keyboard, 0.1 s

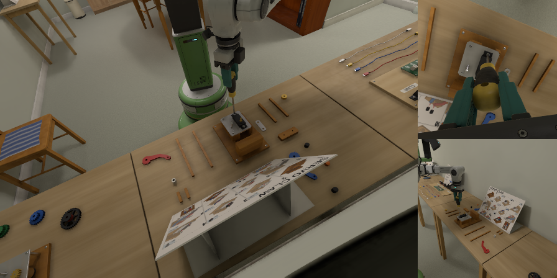R 11 411 530, -1 100 0, 56 0 83, 31. Base. Camera 648, -13 81 57, 99 15 0

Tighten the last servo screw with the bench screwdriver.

> d1 f1 w1 e13 x9
